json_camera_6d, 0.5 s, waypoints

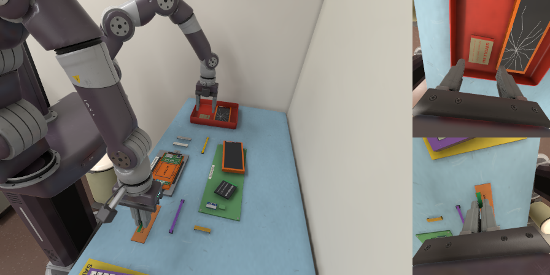R -156 201 537, -6 82 58, -98 -17 13, 9. L -3 -136 1015, -7 81 58, 98 15 -10, 63. Base. Camera 540, 7 -82 -57
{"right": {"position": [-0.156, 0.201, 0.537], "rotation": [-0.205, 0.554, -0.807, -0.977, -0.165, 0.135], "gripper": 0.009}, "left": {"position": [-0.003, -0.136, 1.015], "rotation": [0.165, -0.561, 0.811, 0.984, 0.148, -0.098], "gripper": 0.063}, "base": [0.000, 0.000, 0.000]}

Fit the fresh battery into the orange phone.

{"right": {"position": [-0.155, 0.202, 0.536], "rotation": [-0.205, 0.555, -0.806, -0.977, -0.165, 0.135], "gripper": 0.000}, "left": {"position": [0.027, -0.033, 0.867], "rotation": [0.325, -0.528, 0.785, 0.943, 0.241, -0.229], "gripper": 0.063}, "base": [0.000, 0.000, 0.000]}
